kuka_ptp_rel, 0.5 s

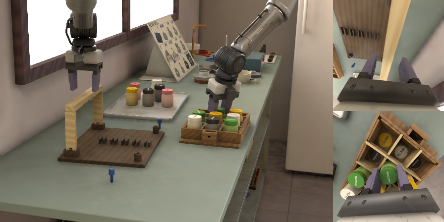R joints -43 5 -45 82 -55 -53 102, -59 -49 71, 24 -13 -96, -48 -88 0, 39. L joints -13 54 -45 114 26 -65 -18, 198 310 179, 0 0 -100, 93 36 0, 55. Torso joints 673. Base. Camera -806 1523 539, 50 -83 -27, -85 -52 2

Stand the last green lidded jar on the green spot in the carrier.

R: PTP_REL {A1 0.06, A2 -0.05, A3 0.02, A4 -0.12, A5 -0.01, A6 0.04, A7 0.05}
R: GRIP(54.4)
